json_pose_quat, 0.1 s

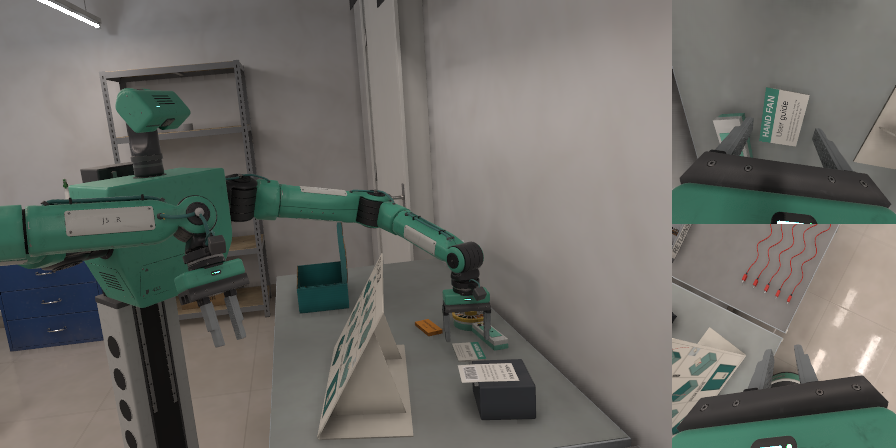R 573 -201 290, 37 -7 -93, -14 -99 2, 30. L 657 466 48, 0 -1 -100, -78 -62 1, 88. Base. Camera 1292 -714 647, -65 73 -21, 76 65 -9
{"right": {"position": [0.573, -0.201, 0.290], "rotation": [0.021, 0.979, -0.067, 0.191], "gripper": 0.030}, "left": {"position": [0.657, 0.466, 0.048], "rotation": [0.006, 0.901, -0.434, 0.000], "gripper": 0.088}, "base": [0.000, 0.000, 0.000]}

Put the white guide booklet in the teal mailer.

{"left": {"position": [0.657, 0.467, 0.026], "rotation": [0.006, 0.901, -0.435, 0.001]}}
